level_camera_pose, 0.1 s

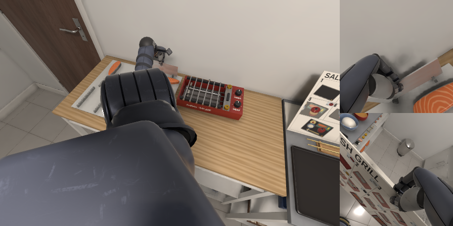R 462 312 -319, -19 98 8, 89 21 -40, 0, tips 15 39 125, 20 54 125, 4 50 126, -12 46 121, -27 50 109. L -48 596 767, 4 100 9, -34 10 -93, 0, tips 15 -39 125, 17 -52 126, 7 -44 66, -9 -40 58, -21 -40 53. Base. Head 73 56. Camera 696, 0 83 56, 100 0 0
R615578170481598508589521460000t500500500i500500500m500500500r500500500l500500500 L488649442504600509466510407000t500500500i500500500m500500500r500500500l500500500 B500500500 E500500

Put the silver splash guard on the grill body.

Rt498517494i500489495m500496498r501497498 L488642441503599509465510407001t501489497i502510496m500500498r499499499l500499498
